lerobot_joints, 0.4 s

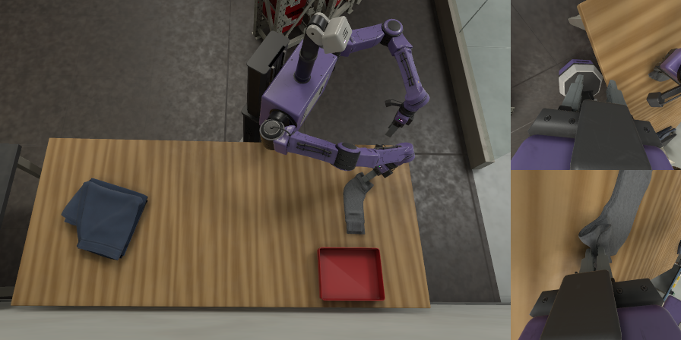R joints 101 -7 49 57 -17 -126 124, 506 -85 820, -29 -55 -78, -36 -69 62, 9. L joints 92 57 87 106 -51 -87 72, 492 165 880, 0 -34 -94, -1 -94 34, 45. Torso joints 668. Base. Camera 270 -783 2274, -14 30 -94, 85 53 4
{"right_j1.pos": 101.2, "right_j2.pos": -6.5, "right_j3.pos": 48.6, "right_j4.pos": 57.0, "right_j5.pos": -17.0, "right_j6.pos": -125.7, "right_j7.pos": 123.5, "right_grip.pos": 10, "left_j1.pos": 91.6, "left_j2.pos": 56.6, "left_j3.pos": 86.9, "left_j4.pos": 106.4, "left_j5.pos": -50.9, "left_j6.pos": -87.0, "left_j7.pos": 72.5, "left_grip.pos": 48, "t1.pos": 667.7, "forward.pos": 0.0, "left.pos": 0.0, "turn_left.pos": 0.0}

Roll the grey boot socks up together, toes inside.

{"right_j1.pos": 103.6, "right_j2.pos": -2.3, "right_j3.pos": 51.0, "right_j4.pos": 63.3, "right_j5.pos": -21.6, "right_j6.pos": -119.5, "right_j7.pos": 121.7, "right_grip.pos": 5, "left_j1.pos": 91.7, "left_j2.pos": 56.5, "left_j3.pos": 86.9, "left_j4.pos": 106.3, "left_j5.pos": -50.8, "left_j6.pos": -87.1, "left_j7.pos": 72.5, "left_grip.pos": 48, "t1.pos": 667.5, "forward.pos": 0.0, "left.pos": 0.0, "turn_left.pos": 0.0}
